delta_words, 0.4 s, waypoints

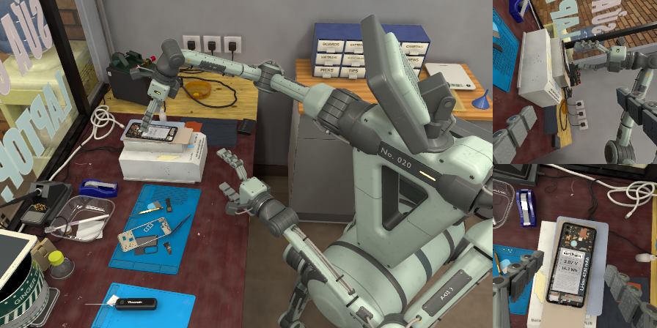R -292 718 980, -40 91 7, 17 0 99, 93. L -69 746 785, -64 0 77, 0 -100 0, 116. Camera 910, 0 68 73, 100 0 0

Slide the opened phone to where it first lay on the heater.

R right 11 up 47 near 2 tipaway 0 open 22 L right 0 tipaway 0
